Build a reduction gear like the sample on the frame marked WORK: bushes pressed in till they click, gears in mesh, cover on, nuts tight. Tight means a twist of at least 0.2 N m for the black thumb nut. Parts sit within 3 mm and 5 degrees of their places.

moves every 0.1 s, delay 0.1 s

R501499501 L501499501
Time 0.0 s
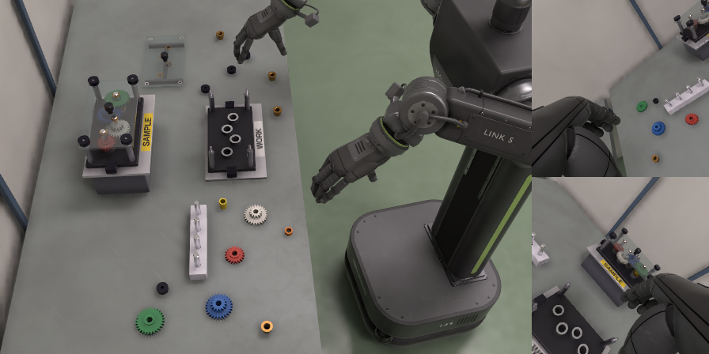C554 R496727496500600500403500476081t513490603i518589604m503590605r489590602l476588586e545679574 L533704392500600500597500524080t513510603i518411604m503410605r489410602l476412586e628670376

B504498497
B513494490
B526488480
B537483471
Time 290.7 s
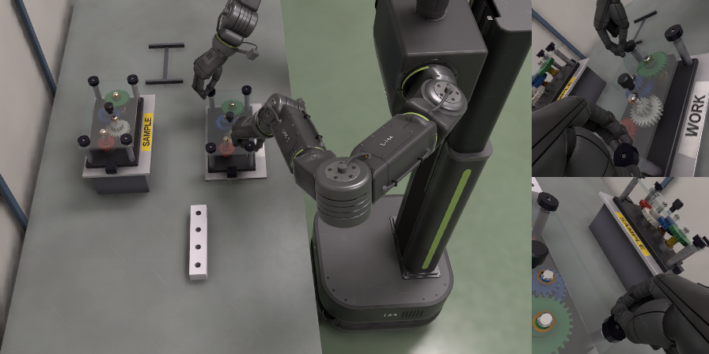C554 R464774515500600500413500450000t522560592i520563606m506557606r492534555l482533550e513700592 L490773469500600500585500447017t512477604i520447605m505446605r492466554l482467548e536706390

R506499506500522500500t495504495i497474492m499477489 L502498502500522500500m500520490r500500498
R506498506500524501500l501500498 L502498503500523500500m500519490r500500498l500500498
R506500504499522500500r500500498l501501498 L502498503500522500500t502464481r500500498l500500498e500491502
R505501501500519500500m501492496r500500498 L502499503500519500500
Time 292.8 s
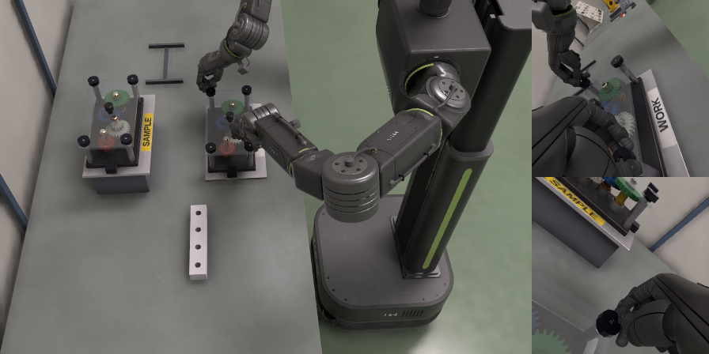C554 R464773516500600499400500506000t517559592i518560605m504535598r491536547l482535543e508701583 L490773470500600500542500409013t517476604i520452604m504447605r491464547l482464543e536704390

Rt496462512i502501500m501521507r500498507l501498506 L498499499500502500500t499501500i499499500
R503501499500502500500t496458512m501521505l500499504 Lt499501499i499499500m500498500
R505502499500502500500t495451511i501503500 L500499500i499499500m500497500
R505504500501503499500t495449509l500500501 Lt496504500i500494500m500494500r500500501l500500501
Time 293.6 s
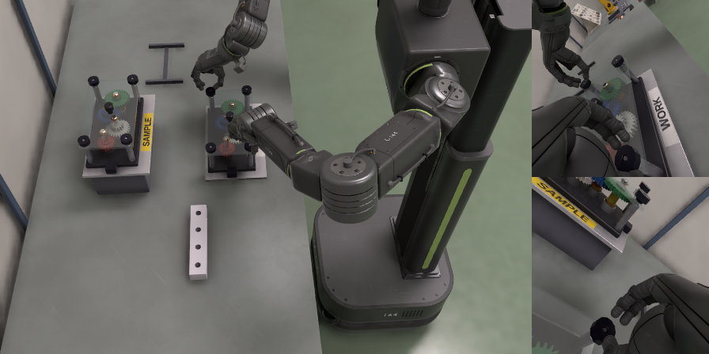C554 R464772516500600500401500512038t513512604i520562606m506562605r491534556l482533549e508700582 L489773470500600500540500408032t513484604i520439605m505439605r491466551l482466546e536704390

Rt500508501 Lr500500502l500500502
Rt502522502 Ll500500501
Rt501524502 Lt500499500r500500502l500500501
Rt502517500 Lr500500502
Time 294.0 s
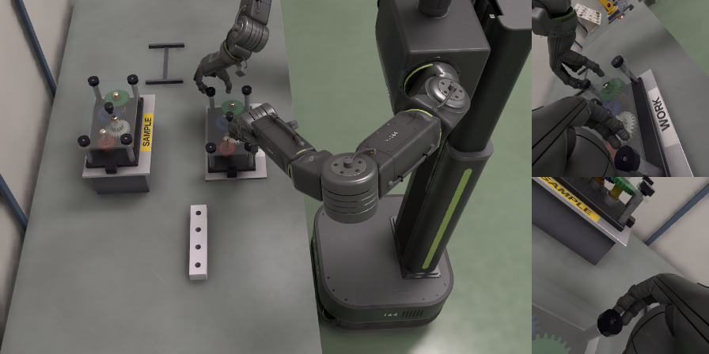C554 R465773516500600499401500513042t512508605i520563606m506562605r491534556l482533550e508701582 L490773470500600500540500408033t513484605i520438606m505439605r491466553l482467549e536704390

Rt501513499i500498499 Ll500500501
Rt501510499
R501500500500494500500t501508499 L501500500500495500500r500500501
R501500500500478500500i500498500e507498514 L502500500499480500500e501497500
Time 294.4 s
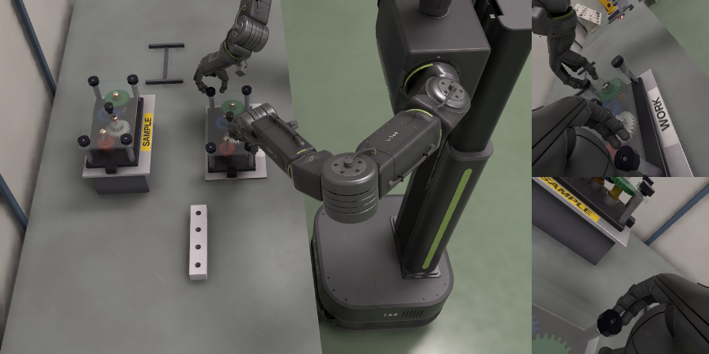C554 R465773516501600499401501512030t513519604i520563605m506562605r491534556l482533550e508701582 L490773470500600500541500409032t513483605i520438606m505439605r491466555l482467550e536704390

R501500501500460501500 L502500500499464500500
R501500502500448501500t500501500i500497500 L502499501499452500500
R502499502500448501500t499499501e515497526 L500498502501452502500
R501499501499464501500t498497501 L499498502501465502500
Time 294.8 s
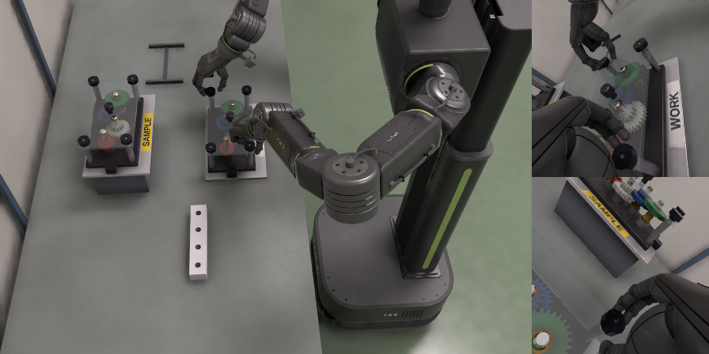C554 R465774516501600500407501463028t514523603i520565606m505562605r491534556l482533550e512701590 L490773470502600499576498435032t513483605i520438606m505439605r491466555l482467550e536705390

R501499501499481501500t498496501i500494499
Rt498496501i500493499 L500499500501493501500
Rt498495501i499492499
hold
